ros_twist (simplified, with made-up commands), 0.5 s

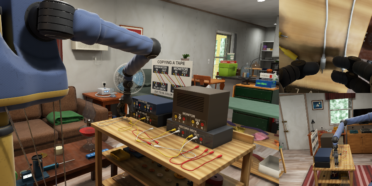R 832 79 831, 0 9 -100, 2 100 9, 22, tips 0 -23 159, 15 22 160, -15 22 160. Base. Camera -414 -1041 1319, 77 61 -18, 62 -78 3

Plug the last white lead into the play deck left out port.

twist: {linear: {x: -0.007, y: -0.003, z: -0.021}, angular: {x: 0.02, y: 0.00, z: -0.06}}
gripper: {position: 0.022}
thumb: {thumb_x: 0.000, thumb_y: 0.000, thumb_z: 0.000}
index: {index_x: 0.000, index_y: 0.000, index_z: 0.000}
middle: {middle_x: 0.000, middle_y: 0.000, middle_z: 0.000}
cmd_vel: {linear: {x: 0.000, y: 0.000}, angular: {z: 0.000}}
